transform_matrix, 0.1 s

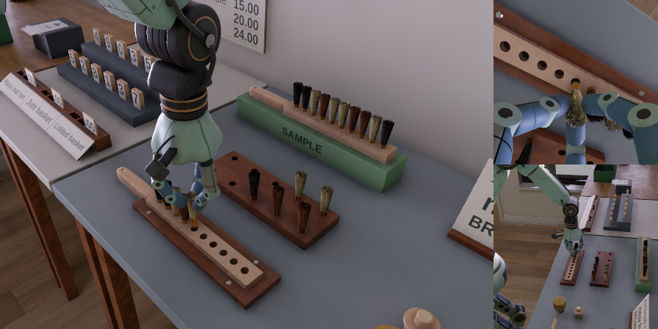R 411 -97 85, 0 0 -100, 43 90 0, 13, tips 0 -15 146, 12 8 146, -13 7 146. Base. Camera -12 -342 507, 75 28 -60, 36 -93 1
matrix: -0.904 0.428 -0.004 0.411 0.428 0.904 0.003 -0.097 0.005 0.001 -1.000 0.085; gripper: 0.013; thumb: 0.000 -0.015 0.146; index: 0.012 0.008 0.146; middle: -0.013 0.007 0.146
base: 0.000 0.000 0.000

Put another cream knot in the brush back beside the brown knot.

matrix: -0.904 0.428 -0.004 0.410 0.428 0.904 0.003 -0.097 0.005 0.001 -1.000 0.081; gripper: 0.000; thumb: 0.000 -0.010 0.144; index: 0.009 0.006 0.144; middle: -0.008 0.003 0.143
